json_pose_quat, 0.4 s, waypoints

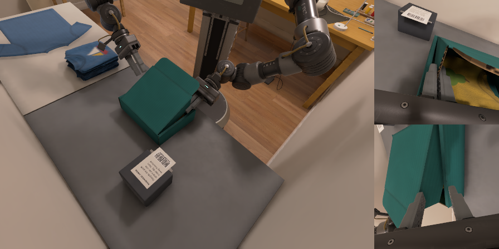R 524 -175 113, 31 68 -67, -16 -65 -74, 41. L 599 59 82, 87 -37 -33, -36 -93 10, 2. Base. Camera 1035 168 625, -56 -13 -82, -36 93 10
{"right": {"position": [0.524, -0.175, 0.113], "rotation": [0.393, -0.902, 0.137, -0.115], "gripper": 0.041}, "left": {"position": [0.599, 0.059, 0.082], "rotation": [0.146, 0.807, -0.124, 0.558], "gripper": 0.002}, "base": [0.000, 0.000, 0.000]}

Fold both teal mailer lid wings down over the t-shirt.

{"right": {"position": [0.590, -0.196, 0.123], "rotation": [0.356, -0.923, 0.030, -0.144], "gripper": 0.075}, "left": {"position": [0.598, 0.059, 0.082], "rotation": [0.149, 0.808, -0.125, 0.556], "gripper": 0.004}}
